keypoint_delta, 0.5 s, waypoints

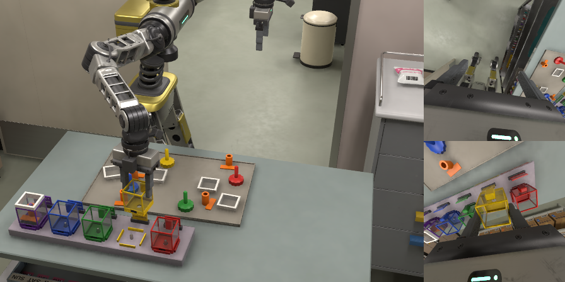R -198 960 1199, -3 100 -9, 92 0 -38, 58. L 168 816 1828, 0 100 0, -24 0 -97, 110. Base. Camera 1123, 0 56 83, 100 0 0

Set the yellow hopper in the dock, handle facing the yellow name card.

R480536459503499486501499509 L500500500500500500500500500
